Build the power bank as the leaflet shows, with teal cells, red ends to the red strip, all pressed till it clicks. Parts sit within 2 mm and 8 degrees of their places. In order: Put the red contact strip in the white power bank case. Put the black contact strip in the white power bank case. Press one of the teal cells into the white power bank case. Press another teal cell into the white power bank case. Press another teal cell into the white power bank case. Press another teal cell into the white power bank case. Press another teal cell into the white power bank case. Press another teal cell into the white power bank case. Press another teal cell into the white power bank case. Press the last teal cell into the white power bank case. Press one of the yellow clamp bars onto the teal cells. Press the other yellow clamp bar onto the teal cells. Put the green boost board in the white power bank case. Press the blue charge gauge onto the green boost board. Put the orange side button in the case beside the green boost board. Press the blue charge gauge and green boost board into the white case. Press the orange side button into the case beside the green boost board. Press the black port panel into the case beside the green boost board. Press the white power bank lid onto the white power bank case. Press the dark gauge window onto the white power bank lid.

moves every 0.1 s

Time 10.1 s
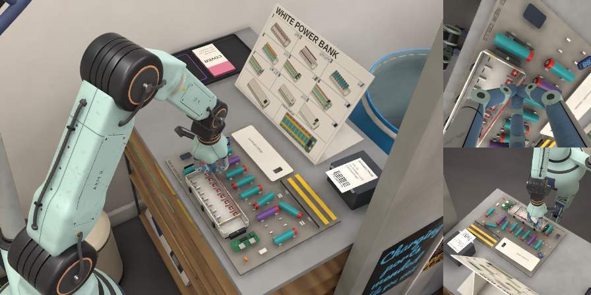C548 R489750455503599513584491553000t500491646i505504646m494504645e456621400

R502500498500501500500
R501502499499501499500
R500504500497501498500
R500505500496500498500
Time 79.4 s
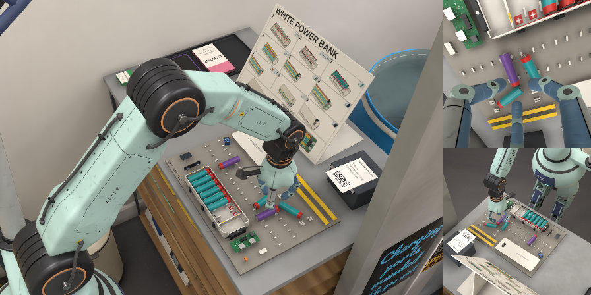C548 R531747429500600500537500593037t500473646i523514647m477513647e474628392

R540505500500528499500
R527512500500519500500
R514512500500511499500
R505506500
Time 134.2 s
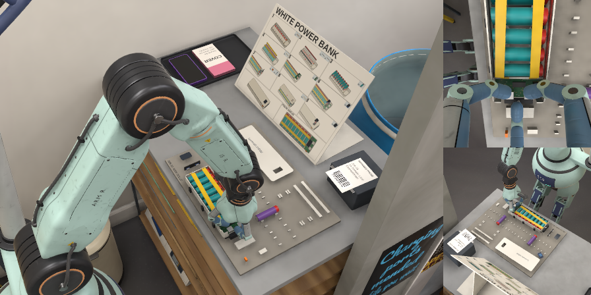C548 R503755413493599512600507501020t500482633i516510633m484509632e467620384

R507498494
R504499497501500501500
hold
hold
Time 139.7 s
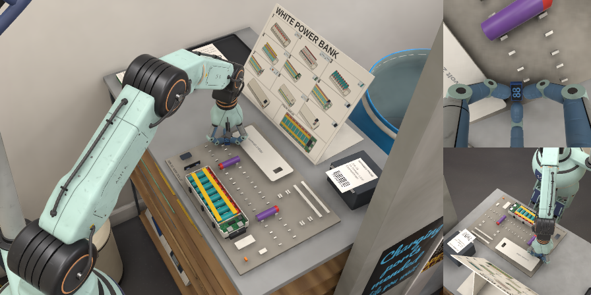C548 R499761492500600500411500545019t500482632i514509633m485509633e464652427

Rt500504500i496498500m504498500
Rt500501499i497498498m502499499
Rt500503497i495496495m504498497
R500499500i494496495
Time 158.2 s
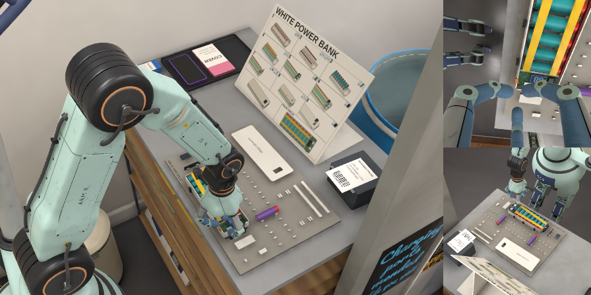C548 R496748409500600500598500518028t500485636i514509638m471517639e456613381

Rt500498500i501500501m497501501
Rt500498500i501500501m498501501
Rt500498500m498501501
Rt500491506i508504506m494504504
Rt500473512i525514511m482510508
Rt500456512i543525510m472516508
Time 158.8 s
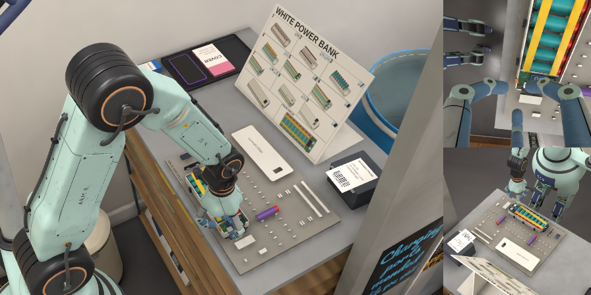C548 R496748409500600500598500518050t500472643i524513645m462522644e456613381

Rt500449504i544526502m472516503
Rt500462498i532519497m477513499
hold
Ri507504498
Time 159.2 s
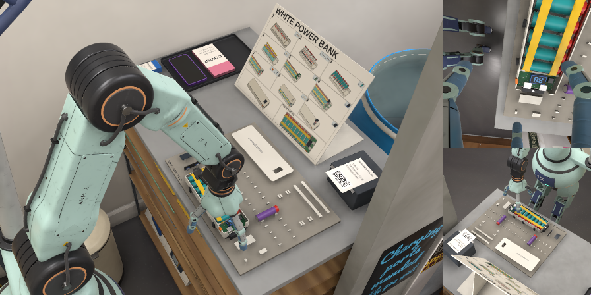C548 R496748409500600500598500518142t500420647i569540648m430540647e456613381

hold
hold
R500500500500499500500t500506501i495497500m505497500
R500500500501498501500t500513500i490494500m511494500
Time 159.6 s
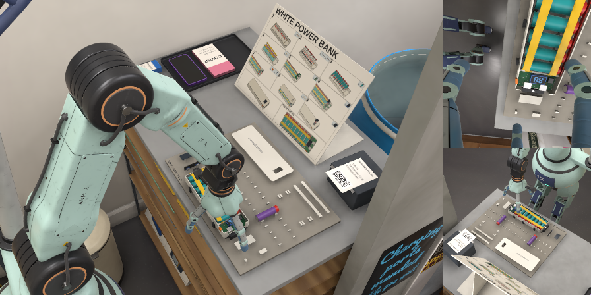C548 R496748409500600500598500518142t500420647i569540647m430540647e456613381

R500500500501496501500
R500500500502496501500t500508499i492495499m508495499
R500500500502495501500t500506499i492495499m509495499
R500500500502494502500t500505500i491495500m509495500
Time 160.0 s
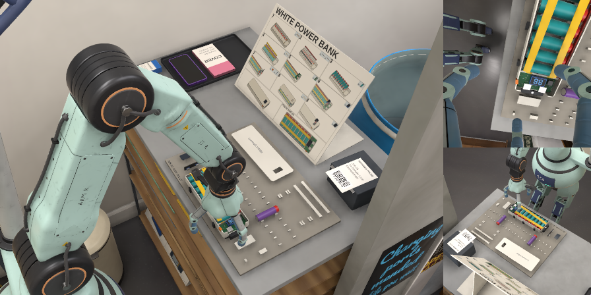C548 R495748409498600503597501525116t500433646i557533647m443533647e456613380

R500500500503494502500t500506500i490495500m510494500
R500500500503493502500t500507500i490494500m511494500
R500499500503492502500t500508500i490494500m510494500
R500499500504492502500t500508500i490494500m510494500
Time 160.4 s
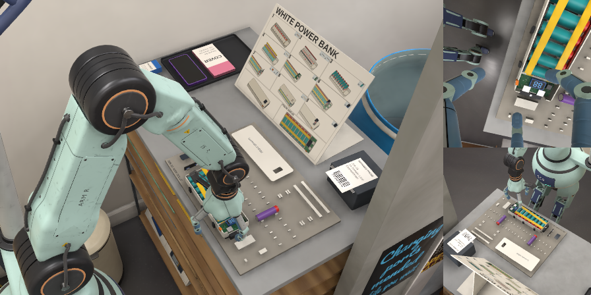C548 R495747409495600506594503535091t500442646i545526647m456526647e457613380

R500500500504491502500t500508500i490494500m510494500
R500500500504491502500t500508500i490494500m510494500
R500500500504491502500t500508500i489494500m510494500
R500500500504492502500t500512500i489494500m511494500
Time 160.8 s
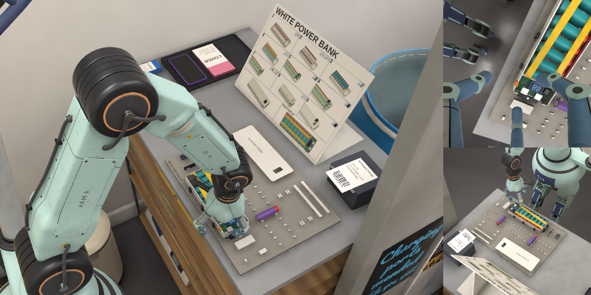C548 R495747409490599512588503547066t500452647i533519647m468519647e458613379

R500500500505492501500t500512500i489494500m511494500
R500500500505491501500t500512500i489494500m511494500
R500500500505491501500t500512500i489494500m511494500
R500500501504491501500t500512500i489494500m510494500
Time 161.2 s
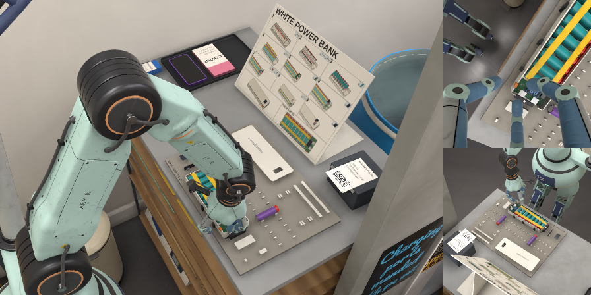C548 R495747410487598517581501559036t500468647i520512647m481511647e460614378

R500500500504491501500t500512500i495497500m505497500
R500500500505492501500t500512500i496497499m504498499
R499500500505492501500t500501499i496498498m504498498
R500500500505491501500t500502498i492496497m507496497
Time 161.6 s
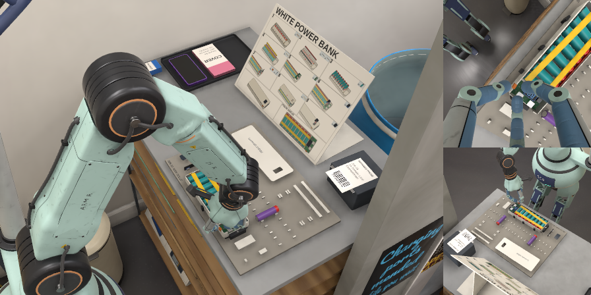C548 R495747410483596522573498568017t500481646i513508646m487508646e461614377

R500500500505491501500t500501500i499500500m500499500
R500500500505491501500t500506499i497498498m503498498
R500500500505492500500m502499499
R500500500506492500500
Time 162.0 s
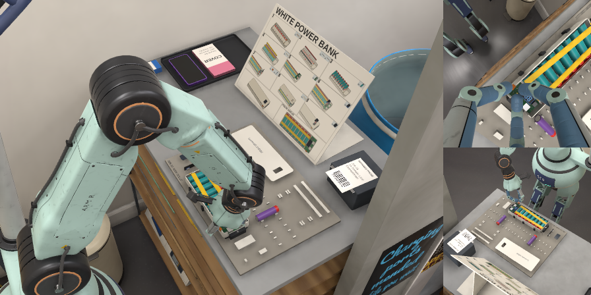C548 R495747410478594527563493577008t500484645i509505644m491505644e463615377

R500500500506492500500
R500500500505492500500t500498501i503502502m497502502
R500500500505492500500t500501500i499499500m501499500
R500500500506492500500
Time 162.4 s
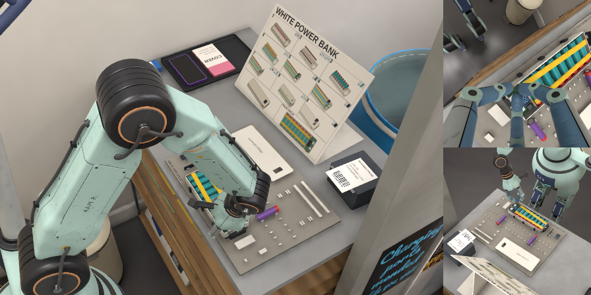C548 R495747410475591532553486583009t500484645i509506645m491506645e465616376

R500500500505493500500t500501502i503502502m497502502
R500501500505494500500t500500501i501500500m499500500
R499502500504494500500t500500501i504502502m496502502
R500502500504495500500
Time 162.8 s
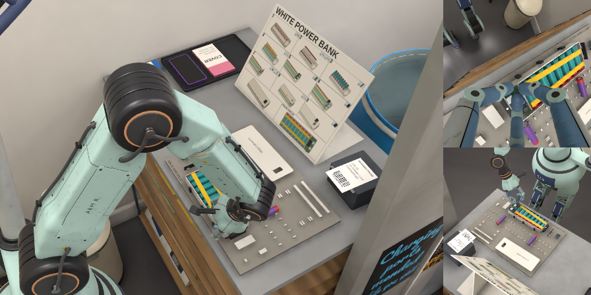C548 R494747410471589536545480587009t500485646i510506645m490506646e468618375

R500503500503496500500
R500504500502497500500
R500504500502498500500
R500503500
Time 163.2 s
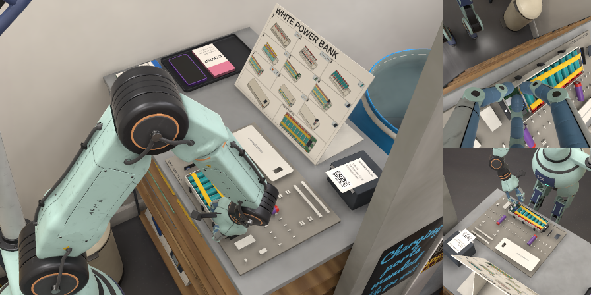C548 R494749411469587538541476588012t500486647i512507646m488507647e470619375

R500502500
hold
hold
hold
R500504500501499497500
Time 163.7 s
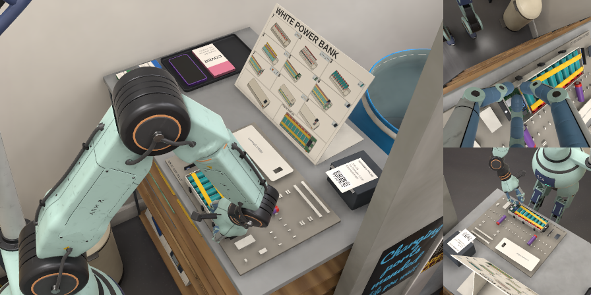C548 R494749411469587538541476588012t500486647i512507646m488507647e470619375

R500508500502499495500
R500509500501500496500
R500508500
hold
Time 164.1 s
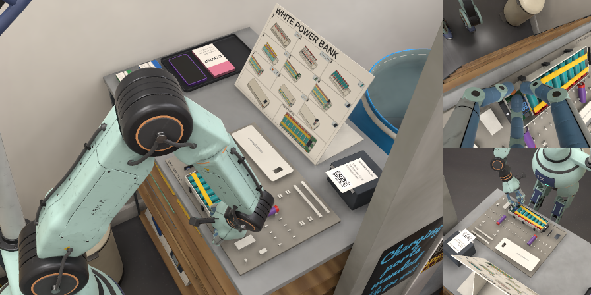C548 R494753411474588539538472588012t500486647i512507647m488507647e471620376

hold
hold
Rt500502499i498499499m502499499
Rt500504498i494497497m505496497
Rt500504498
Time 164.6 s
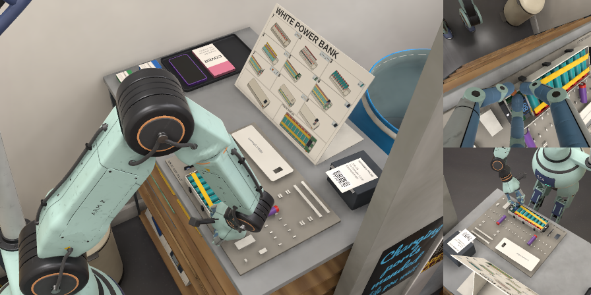C548 R494753411474588539539472588008t500487646i510506645m490506645e472620376

hold
hold
hold
hold
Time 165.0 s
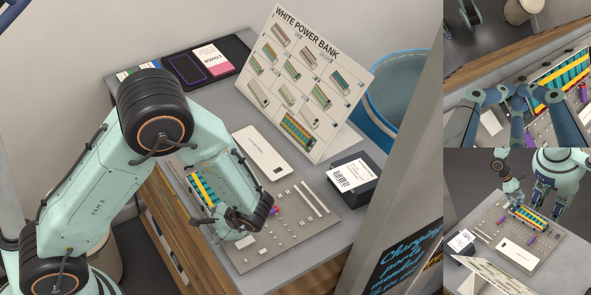C548 R494753411474588539539472588004t500488645i507504644m492505645e472620376

hold
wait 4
R500500500500502500500
R500500500500504500500
R499500500500505500500
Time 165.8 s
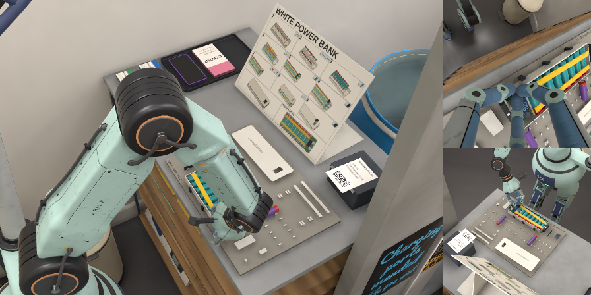C548 R494753411475588540542472587004t500488645i507504644m492505645e471620376

R499501500500506500500
R500501500500506500500
R500500500500506500500
R500500500500505500500t500501500i500501501m501499500
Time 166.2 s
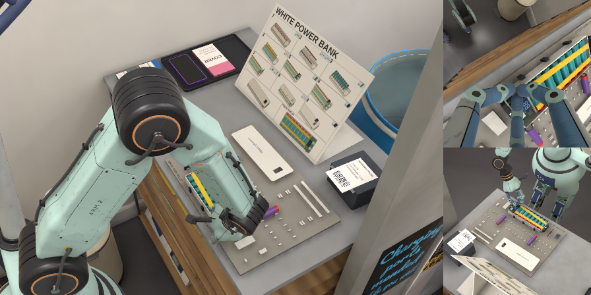C548 R494753411479588542550472582003t500488645i507504644m492505645e470619375

R500500500500505500500i501501501
R500500500500504500500m500499500
Ri500500501m501499500
R500501500500501500500i499500500
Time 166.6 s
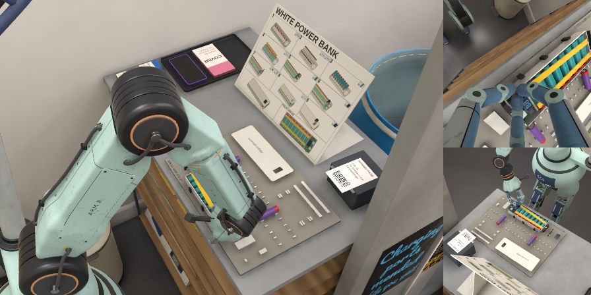C548 R494753411481588543553473580004t500488645i508504645m491505645e470619375

hold
Rm502498499
Rm501499500
Rt500500499i500499500m499500500
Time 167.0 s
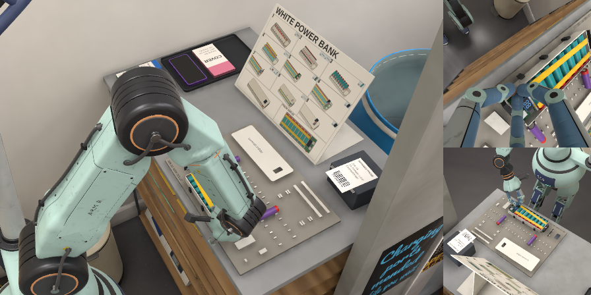C548 R494753411481588543554472580004t500488645i508504645m492505646e470619375

Rt500499500i501500500
R500500500
hold
hold
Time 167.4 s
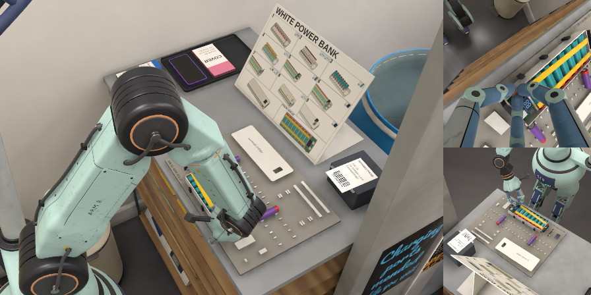C548 R494753411481588543554473580006t500487645i508504645m491506646e470619375

hold
hold
Rt500498500i502501500m498501500
hold
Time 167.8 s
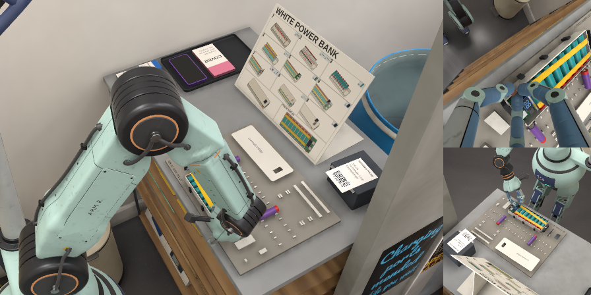C548 R494753411481588543554473580008t500486645i509505644m490506646e470619375

Ri502502500m497502500
Ri503502501m497502500
Rt500499501m497501501
R500499500m498501501
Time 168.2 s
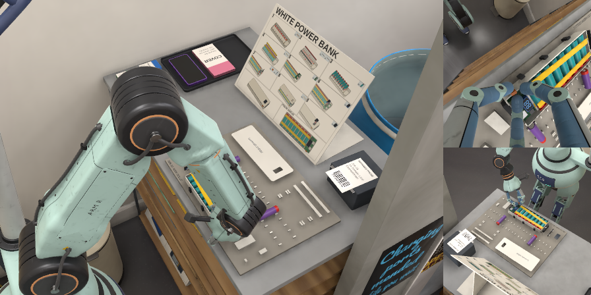C548 R494753411481588543554473580013t500485646i512507645m488507645e470619375

R500498500i501501501m498501501
R500496500
R500494501498501500500i501501501
R501491501496504499500t500499500
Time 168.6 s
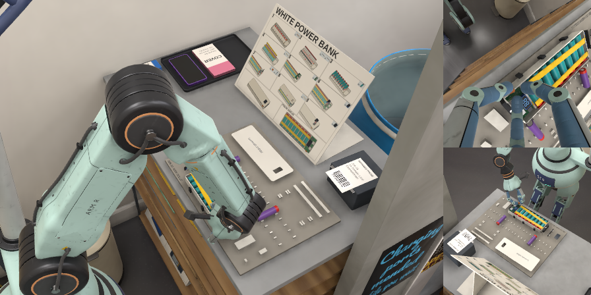C548 R494751411482589542555474580015t500484646i513507646m486508646e468618375

R502491502493508499500i501501500
R502494502490510498500
R502498502488512498500
R502499502489512497500
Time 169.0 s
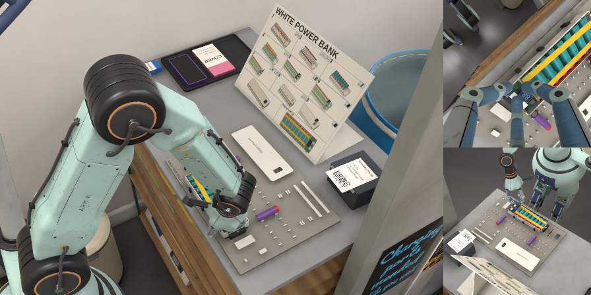C548 R496749411490595530566484573016t500484646i514508646m486508646e461614376

R503498503489512496500
R502498503489513496500
R503499503490513496500
R503499502491513496500
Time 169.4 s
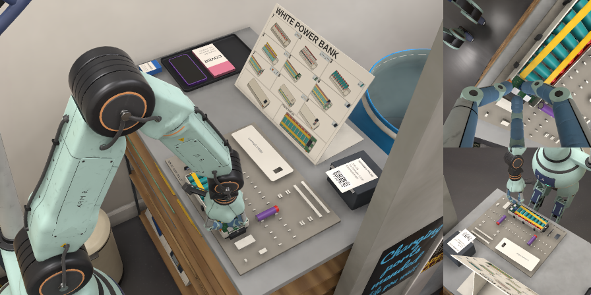C548 R497748412501599516578490562016t500484646i514508646m486508646e457613378

R502499502491513495500
R502499502492511495500
R501499502495508496500
hold
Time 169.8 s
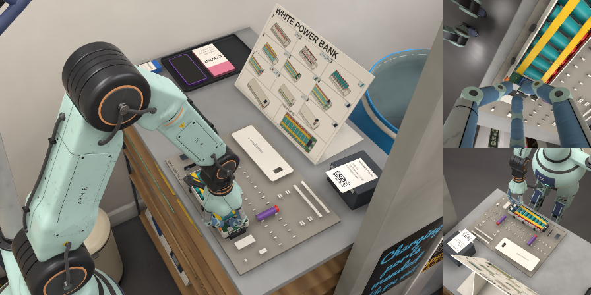C548 R498748412509599506585489551016t500484646i514508646m486508646e455612381

R500500499499501500500
hold
hold
R500497500502505501500t500502499i499499499m502499499
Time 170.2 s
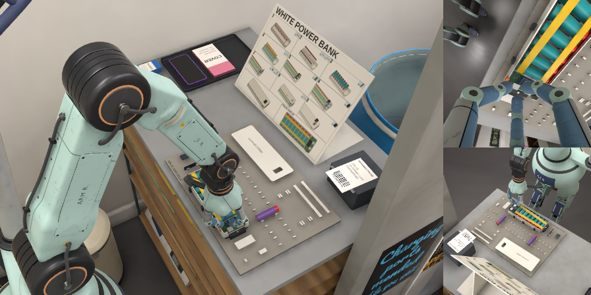C548 R498748412509600505586490551016t500484646i514508646m486508646e455612381

R500495500504510502500t500504499i495497498m505497498
R499496499506517504500t500501500i499499500m501499500
R498499498508522506500t500503499i497498499m504498499
R498500498509525508500t500498501i503501501m498501501
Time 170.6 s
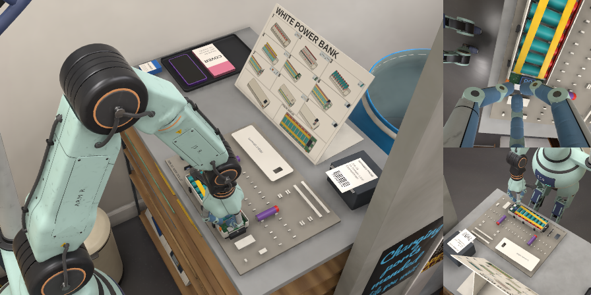C548 R497746412504599513597493524009t500487645i511506645m490506645e454611379

R499500498509526509500t500502499i498499499m502499499
R499500498509526510500t500503499i497498499m503498499
R499500498509526510500t500503499
R499500498508526511500
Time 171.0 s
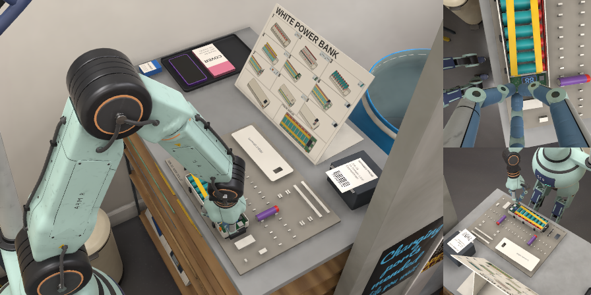C548 R497746411497597525599507485004t500489645i509505644m492504644e456612376

R498500498507525512500t500497502i504502502m496503502
R499501498507525513500
R499501498507525514500
R499500498506525515500m498501501
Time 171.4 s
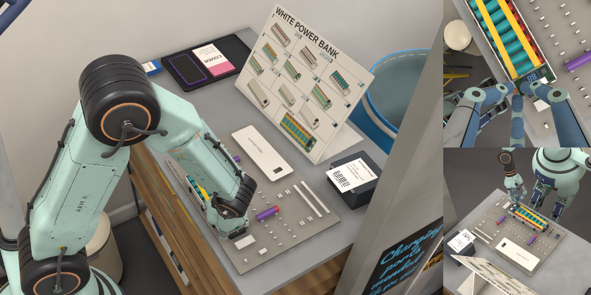C548 R496746411490592537582529451012t500486647i512507646m488507646e460613374

R498500498505524515500
R498501498505524516500
R498501498505523516500
R499501499504521516500
